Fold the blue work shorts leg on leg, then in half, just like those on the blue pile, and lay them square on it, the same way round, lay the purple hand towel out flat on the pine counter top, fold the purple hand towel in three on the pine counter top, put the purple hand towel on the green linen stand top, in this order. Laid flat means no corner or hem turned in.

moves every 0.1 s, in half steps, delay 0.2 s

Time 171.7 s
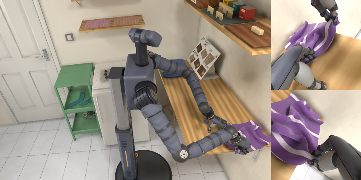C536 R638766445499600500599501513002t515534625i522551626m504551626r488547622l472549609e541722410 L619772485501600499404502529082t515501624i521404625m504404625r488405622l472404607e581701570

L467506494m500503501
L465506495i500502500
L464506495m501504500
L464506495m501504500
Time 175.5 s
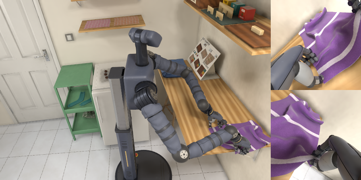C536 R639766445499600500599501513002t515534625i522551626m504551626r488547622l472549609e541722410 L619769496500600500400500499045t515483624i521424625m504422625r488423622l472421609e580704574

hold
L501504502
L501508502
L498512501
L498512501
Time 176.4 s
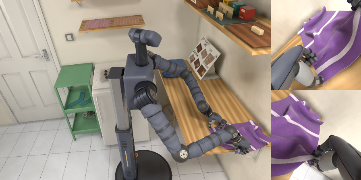C536 R638766445499600500599501513002t515534625i522551626m504551626r488547622l472549609e541722410 L619771495501600500400501499045t515484624i521424625m504423625r488423622l472421609e579705573

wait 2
Lt500495500i500505500m500505500r500505500l500505500
hold
Li500505500m500505500r500506500l500505500
Lt500496500i500506500m500505500r500506500l500505500
Lm500505500r500506500l500505500
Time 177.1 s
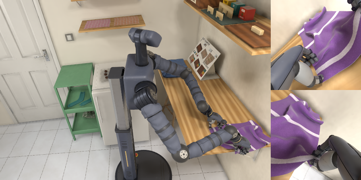C536 R638766445499600500599501513002t515534625i522551626m504551626r488547622l472549609e541722410 L620771495501600500400501499040t515480624i521426626m504426625r488426622l472425609e579705573

Lt500496500i500506500m500505500r500506500l501505500
Lt500496500i500506500m500505500r500506500l501505500
Lt500496500i500506500m500505500r500506500l500505500
Lt500496500i500506500m500505500r500506500l500505500
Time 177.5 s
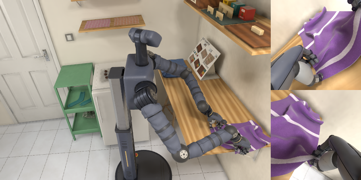C536 R638766445499600500599501513002t515534625i522551626m504551626r488547622l472549609e541722410 L620771495501600500400501499031t515477624i521431626m504430625r488434622l472431609e579705573

Lt500496500i501507499m500505500r500506500l500505500
Lt500496500i501507499m500505500r500506500l500505500
L496510501t500495500i500506500m500505500r500506500l500505500
L496510501t500495500i500505500m500505500r500506499l500505500
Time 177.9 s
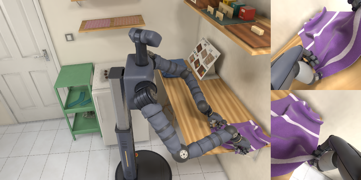C536 R638766445499600500599501513002t515534625i522551626m504551626r488547622l472549609e541722410 L620771495501600499400501499021t515472624i521437626m504436625r488441622l472437609e579705573

Lt500495500i500505500m500505500r500506499l500506500
Lt499494500i500506500m500505500r500506500l500506500
Lt499493500i500506500m500506500l500506500
Lt499492499i500507499m500501499l500505500
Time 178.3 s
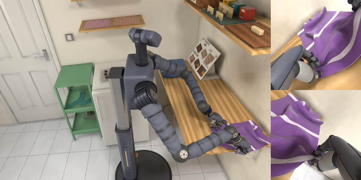C536 R638766445499600500599501513002t516534625i522551626m504551626r488547622l472549609e541722410 L620771495501600500400501499012t516469625i521442626m504440626r487449621l472444609e579705573

Lt500492499i500503499
Lt501481494i499510496m500507497r500499500l501501500
Lt503468486i498517492m500511496
Lt504459478i498523489m501514494
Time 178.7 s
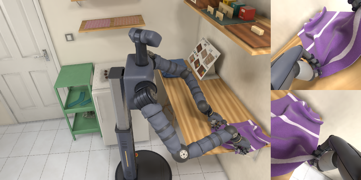C536 R638766445499600500599501513002t516534625i522551626m504551626r488547622l472549609e541722410 L620771495501600500400501499008t515466626i521446626m504440626r488453622l472450610e579705573

Lt505462479m501511495
hold
hold
L500510500
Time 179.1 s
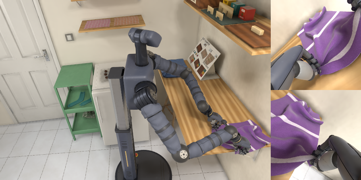C536 R638766445499600500599501513002t516534625i522551626m504551626r488547622l472549609e541722410 L619771495501600500400501499000t515462625i519446626m504448623r487452622l473450610e579705573

L499510498m500505498
hold
Lt503467482i497525489r500501500
Lt505477487
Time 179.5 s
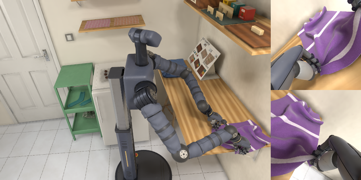C536 R638766445499600500599501513002t516534625i522551626m504551626r488547622l472549609e541722410 L619771495501600500400501499000t517458623i522445627m504450623r487452622l473450610e579705574

hold
Lt505477486m501504498l500501500
hold
hold
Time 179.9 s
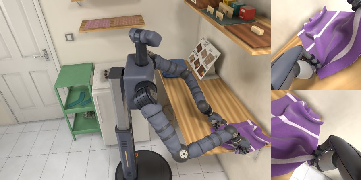C536 R638766445499600500599501513002t516534625i522551626m504551626r488547622l472549609e541722410 L620771495501600500400501499000t514449620i522449626m504451622r487453622l473451610e579705573

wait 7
L500494500t504482490i497517492m500501500r500497500l499497500
L498484501t502503499i499498499m500487502r499485502l497489502
L498476501t501529505i499478501m500475504r498467502l498471501
L499470498t501538505i501473500m500470503r499469499l501470499
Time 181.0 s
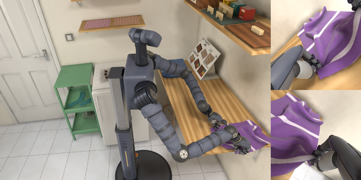C536 R638766445499600500599501513002t516534625i522551626m504551626r488547622l472549609e541722410 L619770496500600500400500499000t514449620i522448626m504451622r488452622l472451610e579705574

L499468498t500534503i499479499m500480501r501480498
L498472501i499488499m500489500r502493498l502490498
L500484500i499495499m500496500
Lt500502500
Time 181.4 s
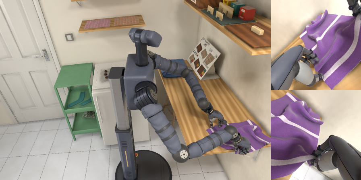C536 R638766445499600500599501513002t516534625i522551626m504551626r488547622l472549609e541722410 L619765495500600500400500499045t515482625i522422626m504422625r486419622l472419610e580703574

L500500500
hold
hold
hold
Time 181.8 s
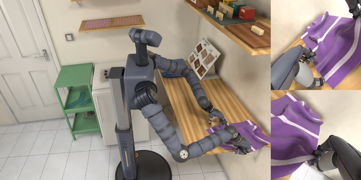C536 R639766445499600500599501513002t516534625i522551626m504551626r488547622l472549609e541722410 L619763495500600500400500499056t515489624i521418625m504418626r488417622l472416609e581702575

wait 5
L486504495500494500500t500494500i500505500m500505500r500505500l500506500
L473510491499488498500
L470512489501486498500t500495500i500505500m500505500r500505500l500505500e496512478
L477512492501486498500t500496500i500505500m500504500r500505500l500503500e497508480
L484512494501488498500i500502500m500501500
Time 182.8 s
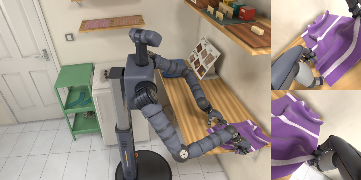C536 R639766445499600500599501513002t516534625i522551626m504551626r488547622l472549609e541722410 L617764495500600500400500495048t515485624i521421625m504422626r488421622l472420609e580704573

L487514497500488500500t501487498i500506499m500504499
L494514500500486500500t500497500i500502500m500502500
L496514499499488498500t500491498i500506499m500504499
L498512499501492498500t499505501i500498501m500499500
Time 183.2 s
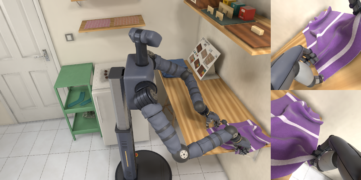C536 R639766445499600500599501513002t516534625i522551626m504551626r488547622l472549609e541722410 L613766493502600501401502485038t515478624i521426625m504425625r488425622l472423609e579706569

L502512499
L504512501
L502510501
L500506500
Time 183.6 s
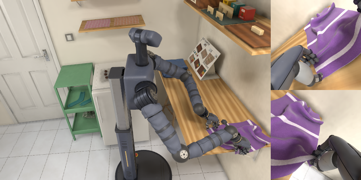C536 R638766445499600500599501513002t516534625i522551626m504551626r488547622l472549609e541722410 L613769493503600501402503479036t515477624i521427626m504427625r488425622l472423609e578708567

L500502500
hold
hold
L500502500
L500510500
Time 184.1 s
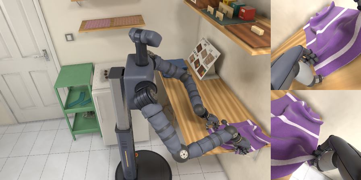C536 R638766445499600500599501513002t516534625i522551626m504551626r488547622l472549609e541722410 L613771493503600501402503479038t515479624i521426626m504426625r488425622l472423609e577708567

L500514500
L500512500
Lt501501500
hold
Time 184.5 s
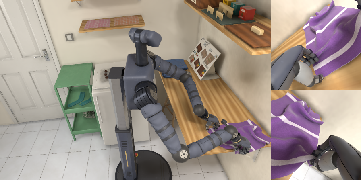C536 R638766445499600500599501513002t516534625i522551626m504551626r488547622l472549609e541722410 L613772493503600501402503479038t514479624i521426626m504426625r488425622l472423609e577709567

Li500500499
Lm500500501
Lt502501501
hold
Lt502502501
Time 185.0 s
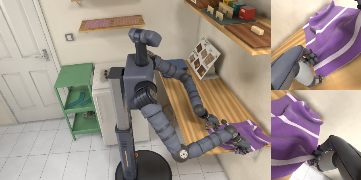C536 R638766445499600500599501513002t516534625i522551626m504551626r488547622l472549609e541722410 L613772493503600501402503479038t514480624i521426625m504426625r488425622l472423609e577709567

hold
Li500500501
L500510500501500502500t501496500i500503501m500505500r500505500l500506500
L500508500499500502500t501495500i500504501
L500508500499500502500i500506500m500506500r500505500l500505500
Lt501495500i500507500m500506500r500505500l500505500
L499510502t500495500i500507500m500506500r500505500l500505500
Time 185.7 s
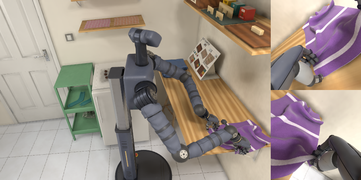C536 R638766445499600500599501513002t516534625i522551626m504551626r488547622l472549609e541722410 L613772493502600501402502479034t514478625i521428626m504430626r488429622l472428609e577709567

Lt500495500i500507500m500506500r500505500l500505500
Lt500494500i500508500m500506500r500505500l501505500
Lt500494500i500508500m500506500r500505500l501505500
L498510501t500494500i500508499m500506500r500505500l500505500
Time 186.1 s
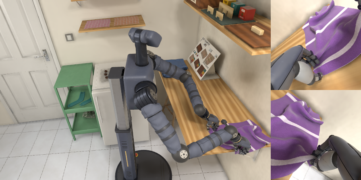C536 R638766445499600500599501513002t516534625i522551626m504551626r488547622l472549609e541722410 L613772493502600500402502479023t515474625i521435626m504436626r488435622l472434609e577709567

Lt500494500i500509499m500506500r500505500l500505500
Lt500494499i500508499m500506499r500505500l500505500
Lt501493499i500507499m500506499r500505500l500505500
Lt501493500i500507499m500505500r500505500l500505500
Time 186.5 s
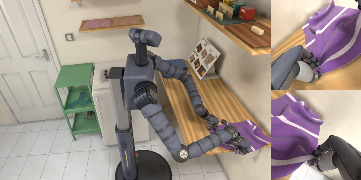C536 R638766445499600500599501513002t516534625i522551626m504551626r488547622l472549609e541722410 L613772493502600500402502479009t514468625i521444626m504443626r488442622l472440609e577709567

L498508501t501496499m500505500r500505500l500505500
Lt501499499i500502499m500505500r500506500l500505500
L498510501t501488497i499506498m500503499r500505500l500504500
Lt503473491i498513495m500505497
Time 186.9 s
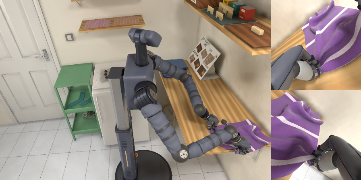C536 R638766445499600500599501513002t516534625i522551626m504551626r488547622l472549609e541722410 L613771493501600500402501479002t515465626i522449626m504448626r488448622l472447609e577709567

Lt505461482i498519491m501508495
Lt506459479i498523489m501510494
hold
Lt506460479
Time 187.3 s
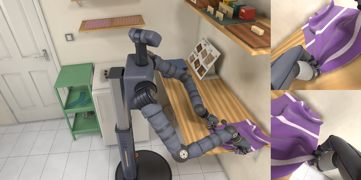C536 R638766445499600500599501513002t516534625i522551626m504551626r488547622l472549609e541722410 L613772493501600500402501479000t514463625i520449626m504449626r488453622l472451609e577709567

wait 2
R502456501500500494500 L503464503503502495500
R507412502501500487500 L508418506503504489500
R509392502500500485500 L517394508502504485500t506460478i497523488m502511494e525452516
R508398506500498485500 L520394513502502485500e525448516
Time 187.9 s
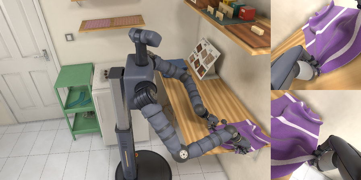C536 R639763445501600500599499513002t516534625i522551626m504551626r488547622l472549609e541722409 L613769493502600501402502480000t515463625i521450626m503450625r488453622l472451609e578708567

R512402507502498485500 L525398518504502484500e523448517
R515408509502500485500 L532402520504504484500t504460479e520450520
R519410509502500485500 L537406523503504487500e517450524
R520414511500498485500 L540410527503504487500e515448525
